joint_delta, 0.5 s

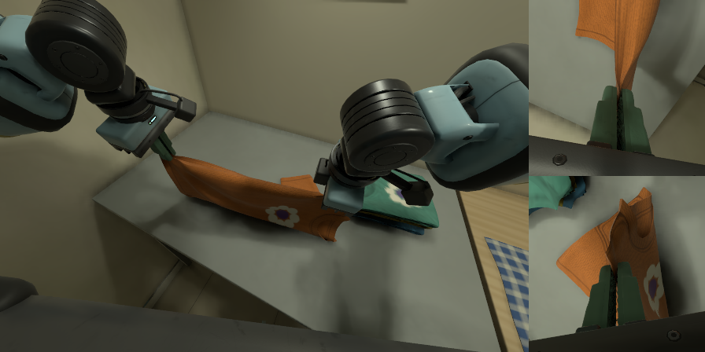R joints 136 32 -94 125 89 -90 17, 430 -107 949, 25 -6 -97, -94 24 -26, 4. L joints 131 52 -80 121 89 -102 -35, 471 242 1005, 25 9 -96, -95 23 -22, 3. Torso joints 357. Base. Head 6 49. Camera 209 8 1255, 66 7 -75, 10 -99 0

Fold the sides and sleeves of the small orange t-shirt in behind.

R498500500498503500498502 L499500500500504497500503 B500500500
